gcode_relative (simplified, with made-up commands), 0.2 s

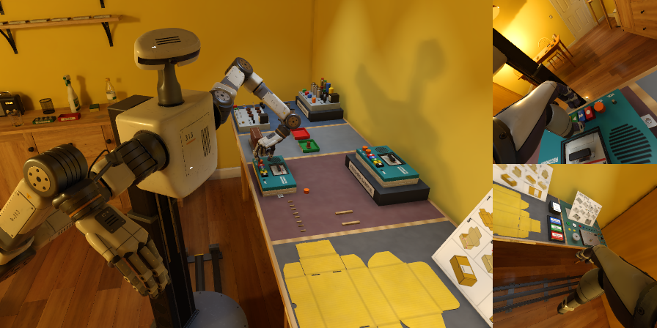R 326 -503 423, 0 0 -100, 100 0 0, 96, tips 15 -12 123, 21 106 124, 4 106 125, -13 107 122, -28 104 102. L 107 530 96, -13 -10 -99, 76 63 -17, 34, tips 14 -21 125, 23 -71 125, 7 -71 125, -10 -40 66, -22 -39 59. Base. Camera 731 -831 891, -41 78 -48, 90 44 -5

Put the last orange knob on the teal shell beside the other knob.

T2 G91 G1 X45.6 Y-12.7 Z-5.5 A1.0 B-1.4 C5.0 S32.9
T2 M100 (thumb) -0.3 -1.1 -0.1
